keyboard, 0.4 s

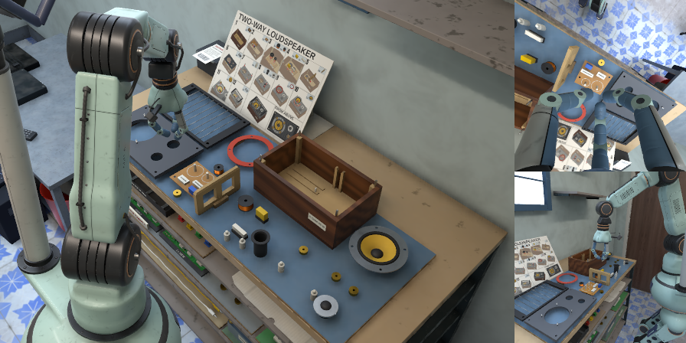R -215 881 1055, 0 100 0, -68 0 73, 14, tips 0 -20 144, 11 6 144, -11 6 144. Base. Camera 1115, 0 70 72, 100 0 0

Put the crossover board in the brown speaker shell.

> d6 f26 w16 z9 thumb 0 -10 7 index 21 12 11 middle -21 12 11
